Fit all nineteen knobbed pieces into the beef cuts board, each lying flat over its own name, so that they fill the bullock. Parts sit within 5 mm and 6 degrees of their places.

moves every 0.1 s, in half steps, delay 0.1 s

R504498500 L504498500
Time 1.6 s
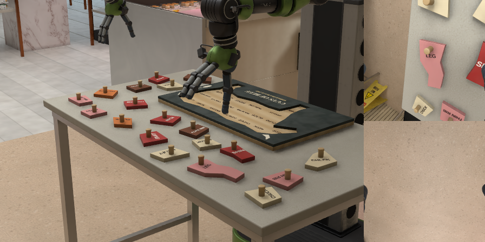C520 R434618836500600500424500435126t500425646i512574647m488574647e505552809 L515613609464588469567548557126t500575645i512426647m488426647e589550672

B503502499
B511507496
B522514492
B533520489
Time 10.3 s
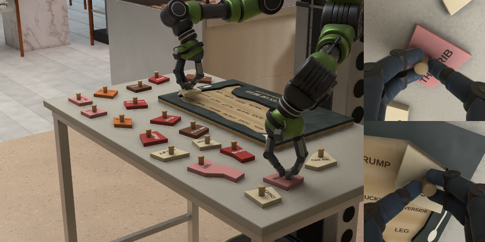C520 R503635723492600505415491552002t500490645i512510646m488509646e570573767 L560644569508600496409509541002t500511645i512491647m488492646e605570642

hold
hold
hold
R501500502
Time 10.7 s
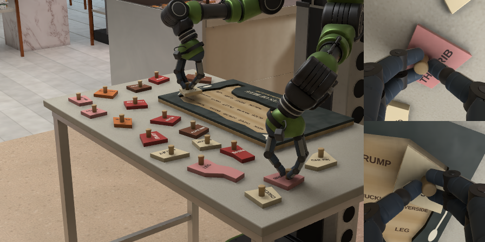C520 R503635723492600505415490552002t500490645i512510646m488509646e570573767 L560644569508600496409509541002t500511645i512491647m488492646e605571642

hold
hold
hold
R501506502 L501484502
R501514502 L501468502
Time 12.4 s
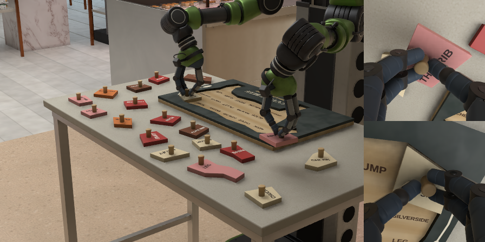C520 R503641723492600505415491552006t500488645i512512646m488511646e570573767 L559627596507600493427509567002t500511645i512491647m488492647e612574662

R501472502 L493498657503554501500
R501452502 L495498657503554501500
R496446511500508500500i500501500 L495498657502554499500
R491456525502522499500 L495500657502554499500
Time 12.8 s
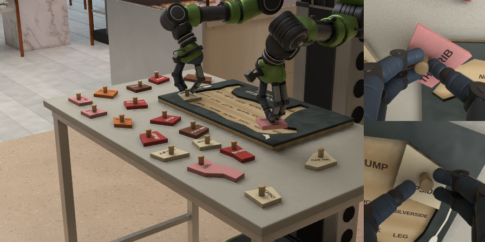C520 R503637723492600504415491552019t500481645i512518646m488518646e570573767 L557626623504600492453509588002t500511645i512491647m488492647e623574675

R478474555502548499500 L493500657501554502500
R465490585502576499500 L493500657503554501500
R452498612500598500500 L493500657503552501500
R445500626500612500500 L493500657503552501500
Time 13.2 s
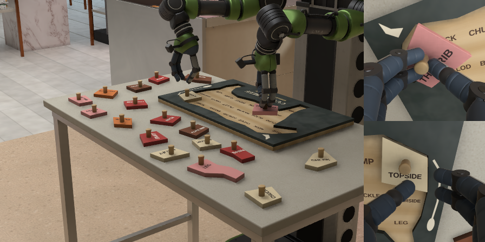C520 R499631731494600506431492572020t500481645i512519646m488519646e573572764 L556626651502600490484510598002t500511645i512491647m488492647e635572678

R442500634502618499500 L494500655503552501500
R443500635503618501500 L495500650503552501500
R441500636503618501500 L494500638503546501500
R441500636503620501500 L494500622503540501500
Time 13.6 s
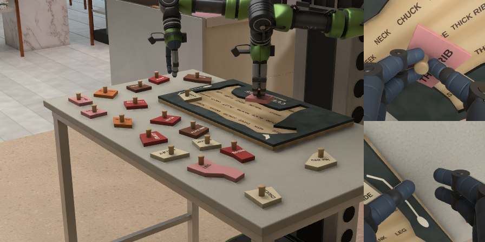C520 R489631754500600508493492599020t500481645i512518646m488519646e573572755 L555626678498599490516510598002t500511645i512491647m488492647e639572669

R441500636503620501500 L496502597504532498500
R443502635503618501500 L497506573504524498500
R449508624503606501500 L496524547502516499500
R455516604503590501500 L497540528
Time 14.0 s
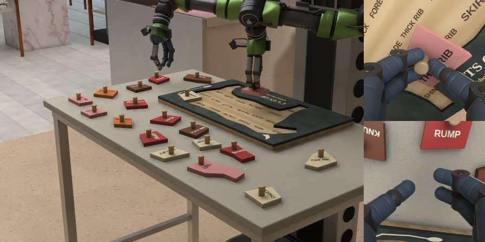C520 R479632778506600506561492579020t500481645i512518646m488519646e565574752 L555627696497600491537509592002t500511645i512491647m488492647e633573664

R472524571503562501500 L500544511
R484528539503536501500 L502536504
R496520515503516501500 L503520501
L502508499
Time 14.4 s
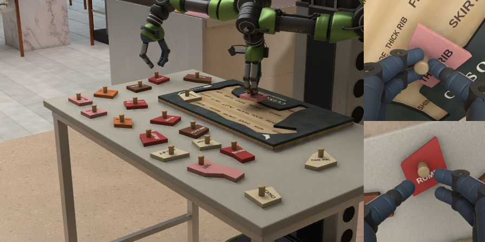C520 R473635792509600503589491545020t500481645i512518646m488519646e558575755 L554634700497600491540509591002t500511645i512491647m488492647e632573663

hold
hold
hold
R501500502
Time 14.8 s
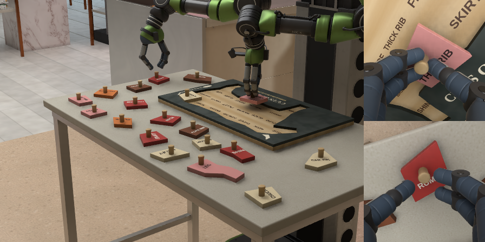C520 R473637793508600504590491543020t500481645i512518646m488519646e558575755 L554635700496600492540509591002t500511645i512491647m488492647e632573664

hold
hold
R502498499
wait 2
R504512498 L500508500502500499500
R503526497 L498514501503500497500
R503534497 L498518501
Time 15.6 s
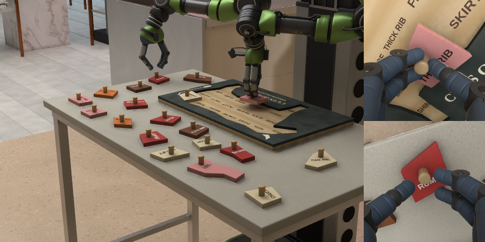C520 R473637793508600504590491543020t500481645i512518646m488519646e558575755 L554635700496600492540509591002t500511645i512491647m488492647e631573664

R504532498t500503500i500497500m500497500 L500518500
R502522499t500504500i500496500 L503518501
R502514499m500497501 L504516500
Rt500504500i500496500m500496500 L505510502
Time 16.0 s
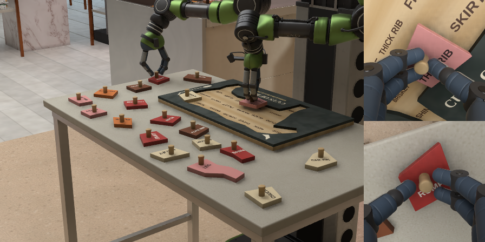C520 R473643793508600504590491543017t500483645i512517646m488517646e558575755 L554639700498600493540507591002t500511645i512491647m488492647e630574664

Rt500504500i500496500m500496500 L505506502t500495498i500505498m500503499
R503496501i500496500m500495500 L503504501t500498499i500502499m500501499
R503490501t500504500i500496500m500496500 Lt500501500i500499500m500499500
R502468499t500504500i500495500m500496500 L502502499498500501500t500502500i500498500m500498500
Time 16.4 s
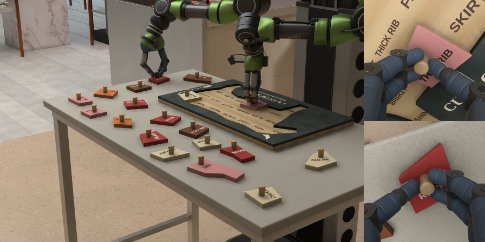C520 R473644793508600504590491543008t500487645i512512646m488513646e558575755 L554640700498600493540507591003t500511645i512491647m488492647e630574664

R502446499t500499500i500500501m500495500 Lt500504500i500497500m500496500
R500426496500498500500i500501500m500495500 L503498501t500504500i500495500m500495500
R499422487500496500500m500494500 L502492499499500503500t500508500i500491500m500489500
R496436465500488500500t500502499i500497499m500498499 L502470499t500505500i500491500m500491500
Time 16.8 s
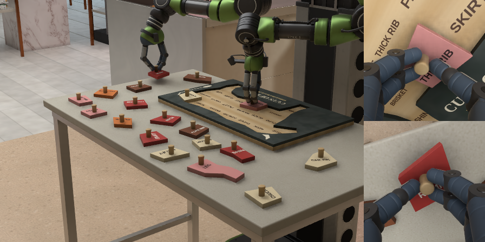C520 R473636793508600504590491543007t500487646i512511647m488510647e559574755 L554641700498600492540508591009t500515645i512488647m488489647e630574664

R494458440500480500500t500505498i500495498m500497498 L501452497i500495500m500495500
R494478405500466500500t500508497i500493497m500496497 L492450492500498500500i500499500
R496490378499456498500t500507498i500494498 L480460483500494500500
R504496357499450498500t500505499m500498499 L448478459500486500500
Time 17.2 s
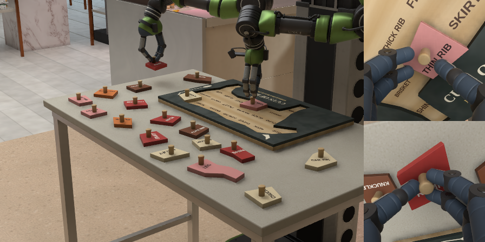C520 R472627783507600505584491553004t500488645i512511647m488507646e561574754 L554634700497600492540509591022t500520645i512481647m488481647e631573664

R513498348500446500500i500494498 L417490438500480500500
R530500346498444501500t500505498m500498499 L391498418500474500500
R542500349498442501500i500493498 L378498409500470500500
R557500354497440499500 L373498402498468501500
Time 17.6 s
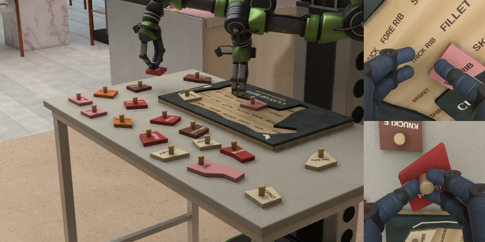C520 R473627757506599508563490577003t500488645i512511647m488506646e566574757 L541631691498600492530508595021t500520645i512481647m488481647e622575667

R568500358497440499500 L372498400498468501500
R582500367497438499500 L372498400499468503500
R594498375497438499500 L371498403499468503500
R605498385497438499500 L371498403499468503500
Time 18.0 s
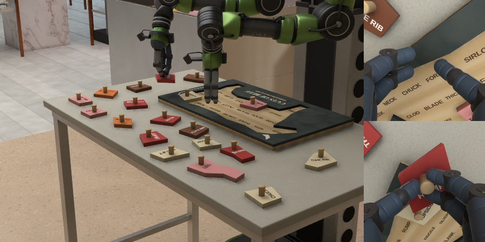C520 R484627732503599510531490595002t500489645i512511647m488506646e572573763 L518631673500600492510508599021t500520645i512481647m488481647e602574667

R613500397497438499500 L371498403498468501500
R608502417497444499500 L373498402498468501500
R595506438497452499500 L374498404498468501500
R570522459497466499500i500492497m500499500 L387506414499472503500
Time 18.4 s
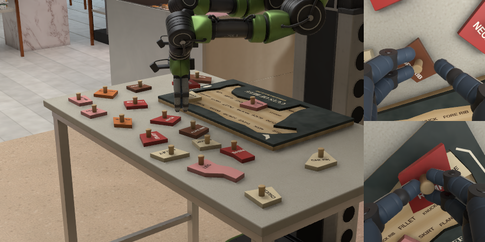C520 R502627713499599510494490599002t500489645i512511647m488506646e574571772 L494632656501600492491508599021t500520645i512481647m488481647e580567661

R544540477497480499500 L403514426499476503500
R524544490497490499500 L436524451499484503500
R512536497t500503499i500494497m500499500 L464526472
R504520500 L489520489498496501500
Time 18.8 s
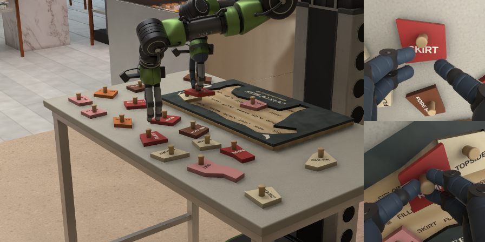C520 R511632707498600509478490597003t500489645i512511647m488507646e573571777 L476634642503600492476509597021t500520645i512481647m488481647e560554652

R503508501 L499508498
Rm500500499
hold
hold
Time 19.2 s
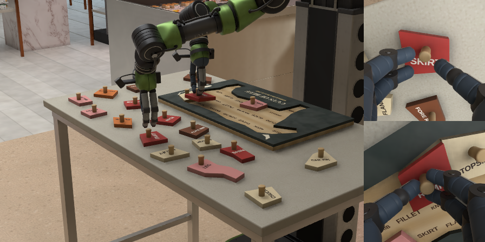C520 R512635707498600509477491597003t500488645i512511647m488507646e573571777 L474637641503600491474509596021t500520645i512481647m488481647e557552651

hold
hold
R502498499
hold
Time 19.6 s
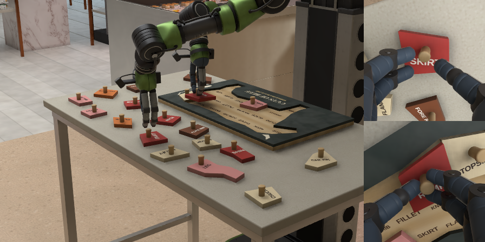C520 R511635707498600509478491597003t500488645i512511647m488507646e573571777 L474637641502600491474509596021t500520645i512481647m488481647e557552651

R504496498
hold
R502498499
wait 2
R503506503500496500500 L502510499
R505514507502492499500 L502524499
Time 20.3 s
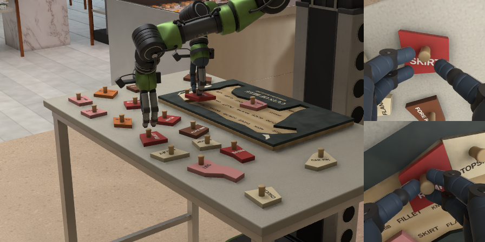C520 R511635707498600509477491597003t500488645i512511647m488507646e573571777 L474637641502600491474509596021t500520645i512481647m488481647e557552651

R505518507 L502534499501500502500
R503518503 L503532501t500496500i500505500m500505500
R500516500 L503524501t500495500i500506500
R498514501 L503512501m500505500
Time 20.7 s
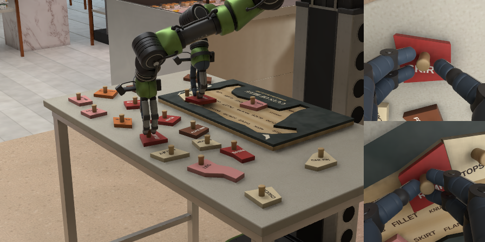C520 R512638708498600509474490596003t500488645i512511647m488507646e573571777 L474642641502600491474509596018t500518645i512483647m488483647e554549650

R496510502 L503504501t500495500i500506500m500506500
R496506502t500503499i500495498 L503498501500500500500t500495500i500506500m500505500
R498504501t500501499i500498499 L503496501t500495500i500506500m500506500
Rt500499500i500501500m500501500 L503490501t500500499i500506500m500501500
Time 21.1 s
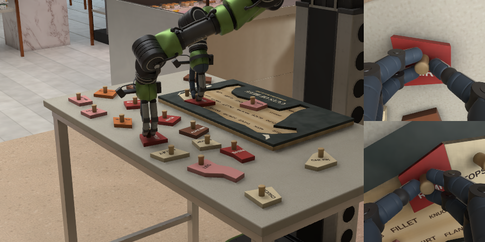C520 R511640708498600509474490596003t500488645i512511647m488507646e572571776 L474644641502600492474509596006t500513646i512490647m488488647e552547650

R502502499t500498500i500502500m500502500 L502468499t500498499i500502499m500503499
Rt500496500i500503500m500504500 L504444500t500495498i500503498m500505498
R503498501498500501500t500495500i500504500m500505500 L508426503t500493498
R503490501t500495501i500507500m500510501 L513422510t500494498
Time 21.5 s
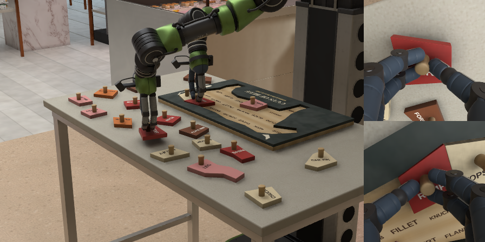C520 R511641708498600509474490596008t500486645i512513647m488510646e572571776 L474638641502600492474509596004t500512645i512492647m488490647e555550651

R503470501i500505500m500508501 L525436524500498500500i500503499m500505498
R500452500t500497500 L540456544500494500500t500495498i500504498
R490448502 L564480568500492500500m500506497
R473460507500502500500t500499500 L582492589502490499500t500494498
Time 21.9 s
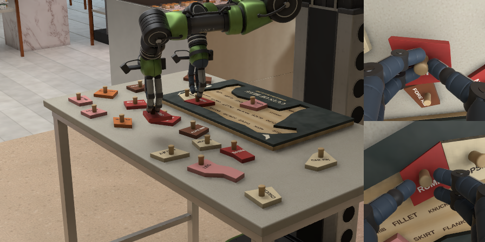C520 R511635708498600509474491596020t500481645i512518647m488518646e573571776 L479627646502600492472509596003t500511645i512493646m488490647e564558654

R435476515500508500500 L597498604502488499500i500503499
R396488521500512500500 L602498611500486500500
R363496526500514500500 L605500614499486498500
R348500530501514502500 L604500616499486498500
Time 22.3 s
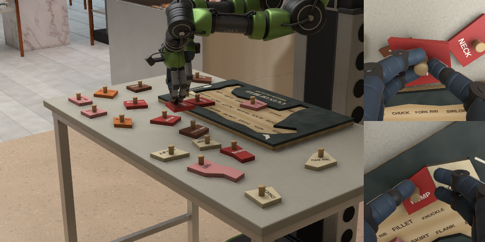C520 R498631711499600508479492597021t500480646i512519647m488518647e570572770 L496627664502600492465509593002t500511645i512493646m488490647e583569663

R340500534503516501500 L606500616502486499500
R338498534503516501500 L606498616502486499500
R338498534501516502500 L606498616502486499500
R338498533501516502500 L606498616502486499500
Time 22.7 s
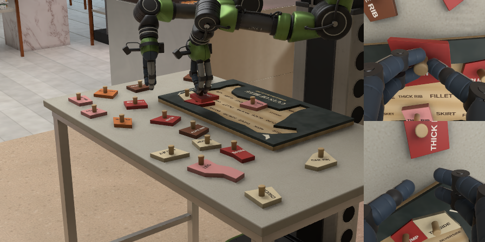C520 R469631716500600509488491599021t500480646i512519647m488518647e552575758 L514627684504600492457509590002t500511645i512493646m488490647e604574669

R338498533501516502500 L605500614502488499500
R338496533501516502500 L601500609500488500500
R338496533501516502500 L588502595500488500500
R342498533501516502500 L573506580502490499500
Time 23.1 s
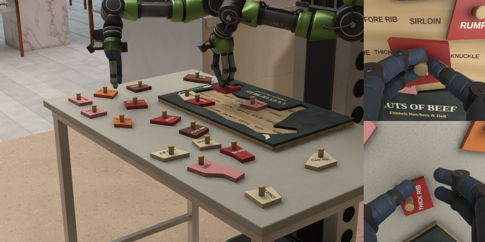C520 R440632722501600509498491600021t500480646i512519647m488518647e527571753 L532627704504600492450509586002t500510645i512493646m488490647e619575667

R356506529501514502500 L551522554
R378516526501512502500 L534538533502496499500
R418524518501508502500 L517544514
R456526510 L509536505
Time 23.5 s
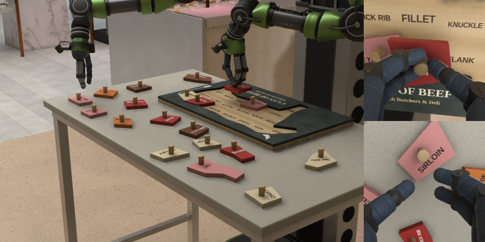C520 R414633728502600509507491599021t500480646i512519647m488518647e501559751 L541631714505600492446509584002t500510645i512493646m488490647e624574664

R486518504499502503500 L505520502
L504508500
hold
hold
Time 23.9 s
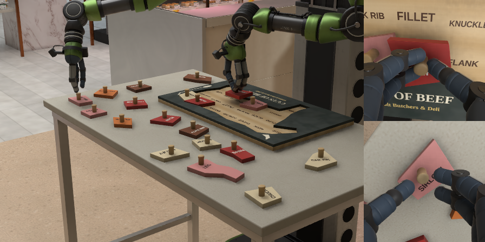C520 R411637729501600509508491599021t500480646i512519647m488518647e494554751 L541635714505600493446509584002t500510645i512493646m488490647e625574664

hold
hold
hold
R504498498
hold
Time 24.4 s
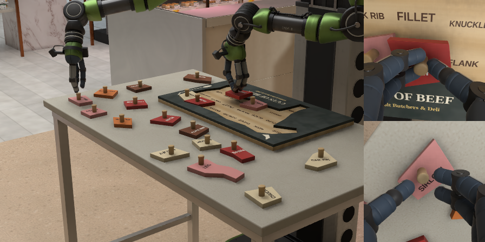C520 R411637729501600509508491599021t500480646i512519647m488518647e494554751 L541635714505600493446509584002t500510645i512493646m488490647e625574664

hold
R504496498
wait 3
R504512498 L501502497506510498500
R504524498 L500506496511516495500
R504532498 L500508496511516495500
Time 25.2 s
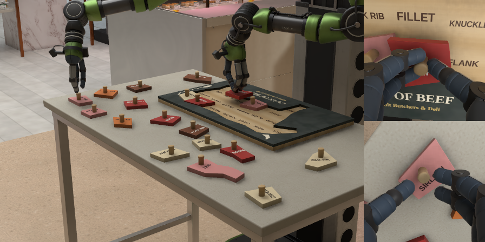C520 R411637728501600509508491599021t500480646i512519647m488518647e494554751 L541635714505600493448508585002t500510645i512493646m488490647e625574664

R502530499t500505500i500496500m500496500 L501508497
R502524499i500495500m500495500 L502512499i500502500m500507498
R503514501t500505500i500495500 L504516500
Rt500505500i500495500m500495500 L506516499
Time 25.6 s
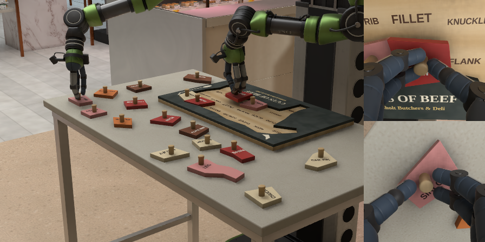C520 R411643728501600509508491599015t500484646i512516647m488516647e491552751 L541637714507600498454505589002t500510645i512493646m488490647e624574665

Rt500505500i500495500m500495500 L506514499
R504494500t500505500i500495500m500495500 L508510499
R504488498t500506500i500494500m500495500 L506506499t500496498m500505497
R504468498t500502499i500498499m500499499 L506504499t500499499i500501499m500502499
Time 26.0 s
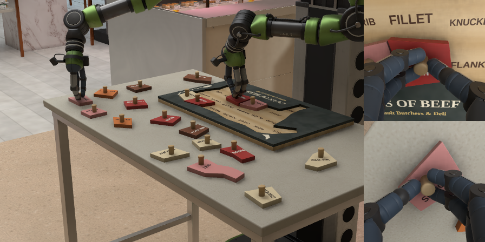C520 R411644728501600509508491599006t500488646i512511647m488511647e490551751 L542640714507600498454505589002t500510645i512493647m488490647e624574664

R504444498502500499500t500505497i500496498m500497498 L504502500t500501500i500499500m500499500
R506426499t500507496i500495497m500495497 L504502500496500500500t500502500i500497500m500498500
R512420497 L503500501493500499500t500503500i500496500m500496500
R525436493i500495498 L503498501t500504500i500494500m500495500
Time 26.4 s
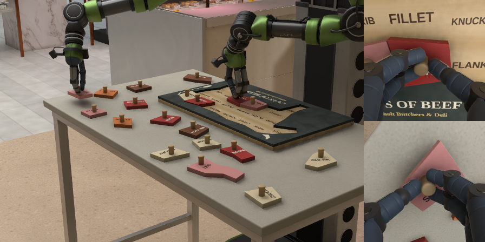C520 R411636728501600509508491599003t500490645i512510647m488510646e495555751 L542640714507600497454506588005t500512645i512492646m488488647e625574664

R540456487 L503490501497500499500t500507500i500488500m500492500
R569478479 L502470499t500505500i500491500m500494500
R592490471 L501452497i500494500m500497500
R619498464 L497450488499498503500i500499500
